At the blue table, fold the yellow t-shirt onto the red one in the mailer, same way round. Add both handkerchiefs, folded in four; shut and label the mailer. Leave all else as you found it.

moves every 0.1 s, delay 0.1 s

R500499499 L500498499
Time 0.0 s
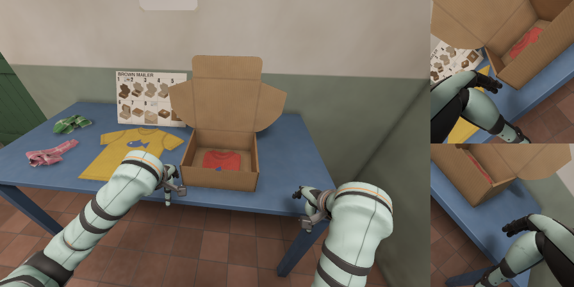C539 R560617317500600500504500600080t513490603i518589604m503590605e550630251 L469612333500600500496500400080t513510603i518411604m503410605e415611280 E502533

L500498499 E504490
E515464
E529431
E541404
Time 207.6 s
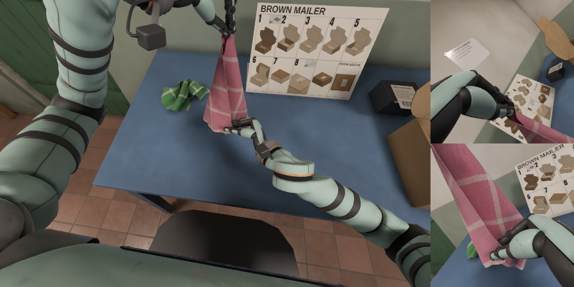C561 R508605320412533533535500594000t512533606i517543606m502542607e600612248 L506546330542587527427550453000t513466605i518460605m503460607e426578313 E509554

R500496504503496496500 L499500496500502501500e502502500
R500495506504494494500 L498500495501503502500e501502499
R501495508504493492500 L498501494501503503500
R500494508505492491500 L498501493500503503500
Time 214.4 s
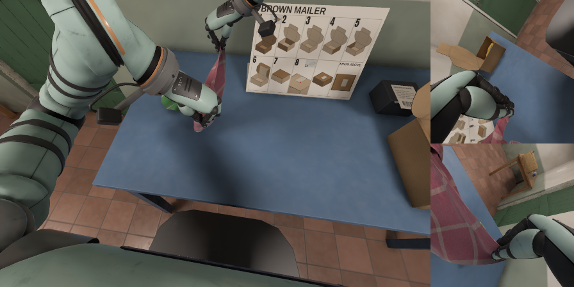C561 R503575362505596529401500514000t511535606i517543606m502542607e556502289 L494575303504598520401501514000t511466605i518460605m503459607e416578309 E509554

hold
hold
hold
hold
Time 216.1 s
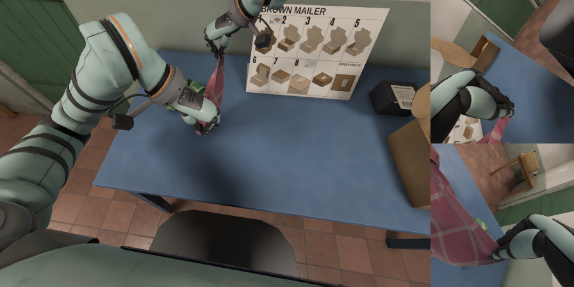C561 R502581361505596529401500514000t511535606i517543606m502542607e556505291 L494585304502599510401501515000t511466605i518460605m503459607e415588304 E509554

R510512497 L507515498
R512513497 L509514497
R513512498 L511513497500500500500
R513512497 L512513497
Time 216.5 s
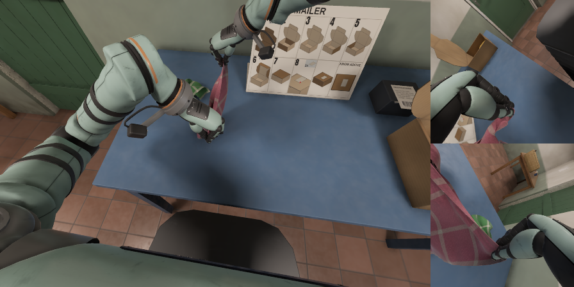C561 R506587361504595529401500514000t511535606i517543606m502542607e560507292 L496592303502600508401500515000t511466605i518460605m503459607e418595301 E509554

R515511497 L513511497
R515510496 L514510497
R515509496 L515509497e515512494
R516510497 L515508496e516512494
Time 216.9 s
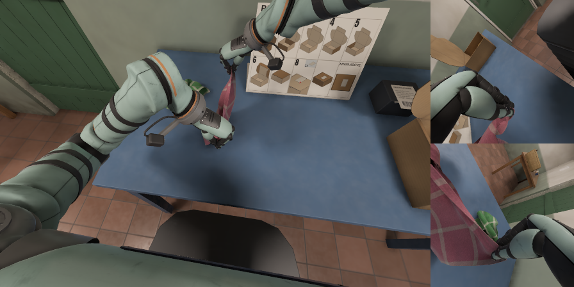C561 R512592360504595529401500514000t511535606i517543606m502542607e565510293 L502598302502600508401500515000t511466605i518460605m503459607e423600299 E509554

R516509497 L515508496e514511495
R515510497 L514509496
R515509497 L514508497
R515509496 L515508497
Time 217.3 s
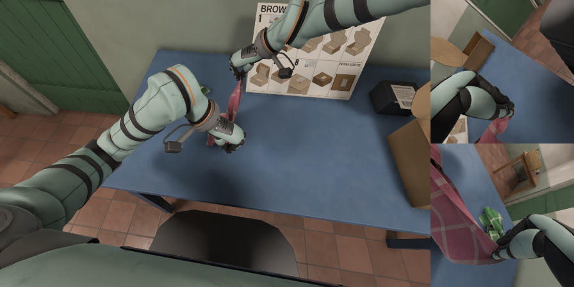C561 R519597359504595529401500514000t511535606i517543606m502542607e571513294 L508603301501600508401500515000t511466605i518460605m503459607e429604296 E509554

R516509497 L515508496
R515510497 L514509496
R515510496 L514509497e514510491
R515509497 L514508497
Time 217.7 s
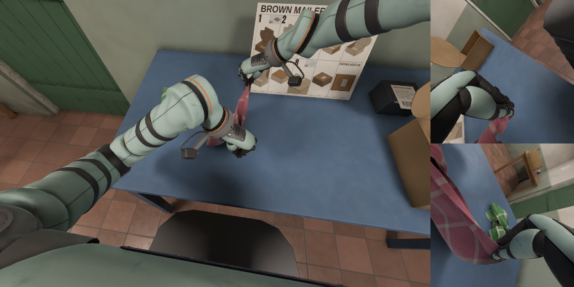C561 R525602358504596529401500514000t511535606i517543606m502542607e577516294 L515607300501600508401500515000t511466605i518460605m503459607e435607294 E509554

R516509497 L514508497
R515509497 L514508497
R515509497 L514508496
R515509497 L515507497
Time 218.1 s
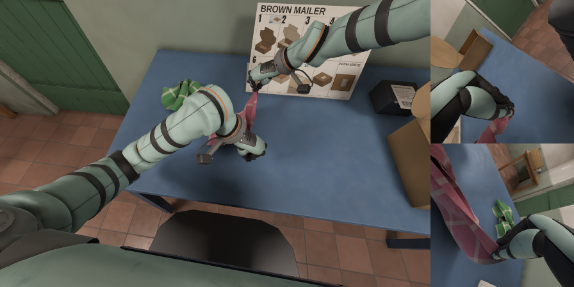C561 R532607357504595529401500514000t511535606i517543606m502542607e582519294 L521612300501600508401500515000t511466605i518461605m503459607e440610291 E509554

R516508496 L515506496e510501499
R517506496 L515505496e506496505
R517506497 L516505496e504493509
R516506497 L516505497e504491510
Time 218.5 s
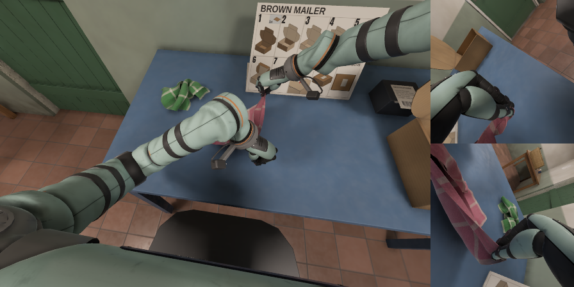C561 R540611356504596529401500514000t511535606i517543606m502542607e588522293 L528615298501600508401500515000t511466605i518461605m503459607e445610291 E509554

R516506497 L515505497e505491510
R516506496 L515504497e505491510
R517506496 L515504496e506490510
R516506497 L515505497e507489510
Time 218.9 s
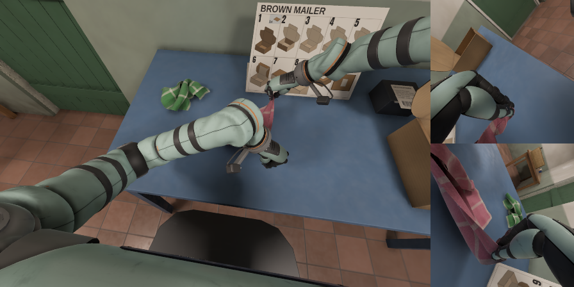C561 R547615355504595529401500514000t511535606i517543606m502542607e593525291 L536618297501600508401500515000t511466605i518461605m503459607e447606296 E509554

R516506497 L516505497e508489510
R516506497 L516504497e509490508
R517506497 L515504496e510494503
R516506496 L515504496
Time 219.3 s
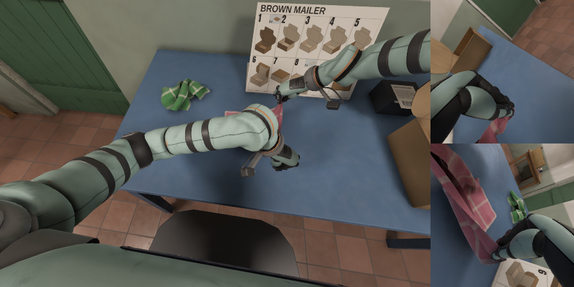C561 R555618354504596529401500514000t511535606i517543606m502542607e598528289 L543621296501600508401500515000t511466605i518461605m503459607e451601300 E509554

R516505496 L515504496
R517504497 L515503497
R517504497 L515502497
R517503497 L515502497
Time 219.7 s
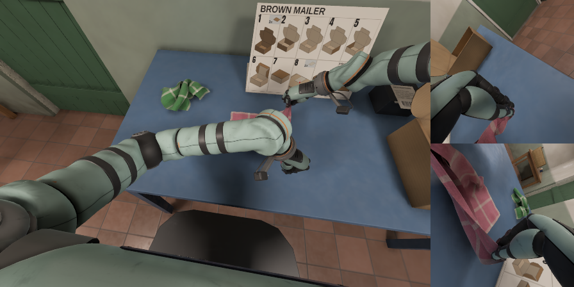C561 R563621353504596529401500514000t511535606i517543606m502542607e602531287 L550624295501600508401500515000t511466605i518461605m503459607e457600300 E509554

R516502496 L514502497
R514501497 L512501497
R510501498 L509500497
R507501498 L506500498
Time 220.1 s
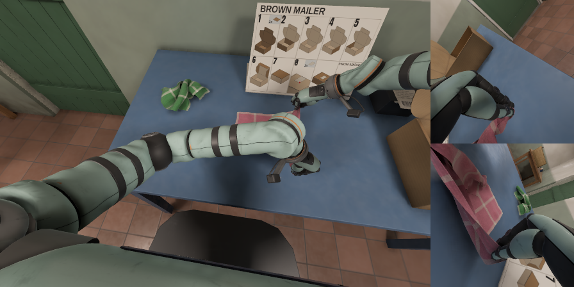C561 R570623352504596529401500514000t511535606i517543606m502542607e606533285 L557625294501600508401500515000t511466605i518461605m503459607e463600298 E509554

hold
hold
hold
R499498499
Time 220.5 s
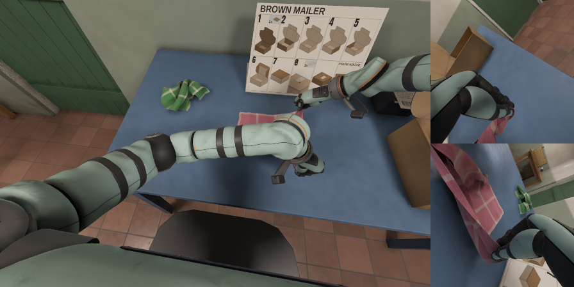C561 R572624351504596529401500514000t511535606i517543606m502542607e607533284 L559625294502600508401500515000t511466605i518461605m503459607e465599298 E509554

hold
R499498499 L498499499
hold
hold
R498498499 L499498499
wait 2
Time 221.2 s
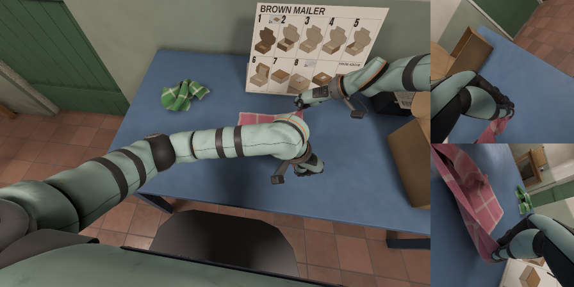C561 R572624351504596529401500514000t511535606i517543606m502542607e607533284 L558625294502600508401500515000t511466605i518461605m503459607e464600298 E509554

Lt502492497i499501499m500502497
Lt502503499i500492501m500493498
Lt501510499i500486501m500487500
Lt502511499i500483500m501486499
Lt501510500i500486499m500491500
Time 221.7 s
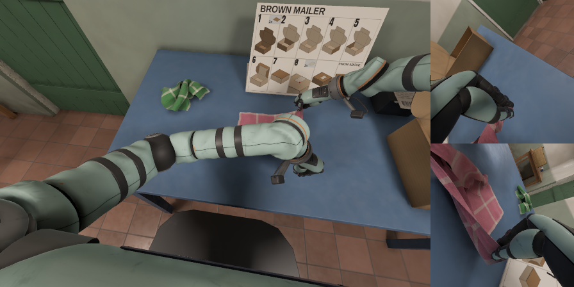C561 R572624351504596529401500514000t511535606i517543606m502542607e607533284 L558625294502600508401500515002t512469605i518456606m503453606e464600298 E509554

Lt500505500i500493499
Lt500501500i500498500
hold
hold
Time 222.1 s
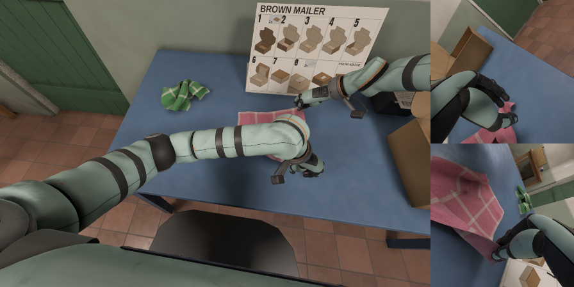C561 R572624351504596529401500514000t511535606i517543606m502542607e607533284 L558625294502600508401500515020t513477604i518444605m503444606e464600298 E509554

Li500501500
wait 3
L495491498t500506500i500494500m500494500
L491483498t500510500i500490500m500490500
L486477498
L481475500500499500500e486483519
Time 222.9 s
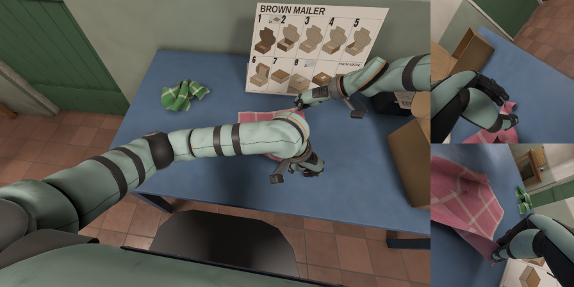C561 R572624351504596529401500514000t511535606i517543606m502542607e607533284 L557622294502600508401500515029t513481604i518440605m503439606e463598299 E509554

L476480503499497500500e479485519
L471488506498494500500
L468493508498493500500
L466495509498493500500
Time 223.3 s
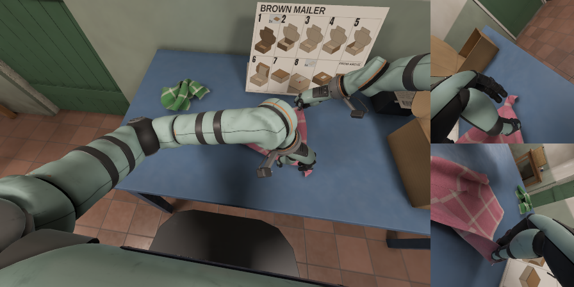C561 R572624351504596529401500514000t511535606i517543606m502542607e607533284 L547614295502600507400501509039t513487604i518435605m503434606e455594305 E509554

R499498499 L465497510498492501500
L466498510498492501500
L466498510498493500500
L465497510498493500500e466501495
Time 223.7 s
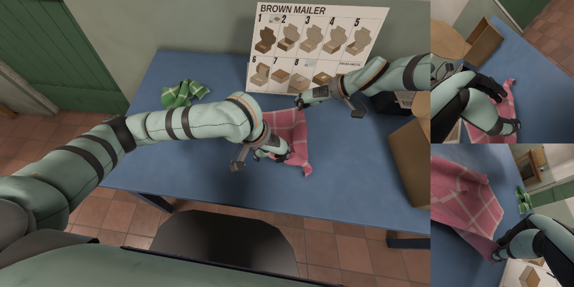C561 R572624351504596529401500514000t511535606i517543606m502542607e607533284 L532613300501600504400501498039t513487604i518435605m503434606e440594306 E509554

L465497510498493500500e467500494
L466497510498493501500e467498494
L467498510498492501500
L467500511498492500500
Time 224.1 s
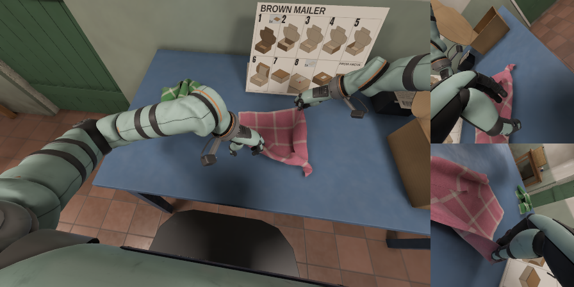C561 R572624351504596529401500514000t511535606i517543606m502542607e607533284 L517612305501600502401501487040t513487604i518435605m503434606e425594304 E509554

L468502514499491500500
L470504517500490501500
L471505518500490501500
L471506518500490500500
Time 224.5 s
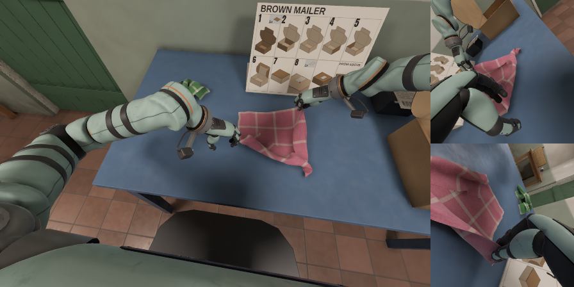C561 R572624351504596529401500514000t511535606i517543606m502542607e607533284 L503613311501600500404501473040t513487604i518435605m503434606e411592299 E509554

L472507518500489500500e478502483
L472507518500489500500e481502484
L473506517500490500500e483499486
L476506516500491501500
